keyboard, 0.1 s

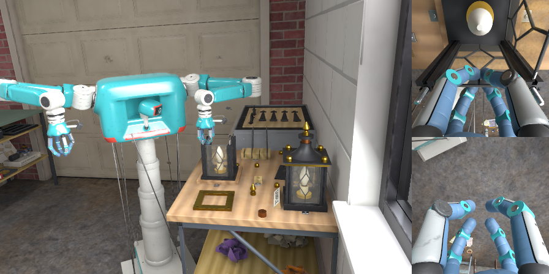R -600 419 1237, 0 100 0, -72 0 -69, 22, tips 0 -18 123, 18 0 124, 0 18 124, -17 0 123. L -25 479 1439, -1 100 1, 55 1 -84, 4, tips 0 8 123, 8 0 123, 0 -9 123, -9 0 123. Base. Camera 645, -2 30 95, 100 6 0

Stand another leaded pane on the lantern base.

R> x1 L> z5 thumb 0 2 0 index 2 0 0 middle 0 -2 0 ring -2 0 0
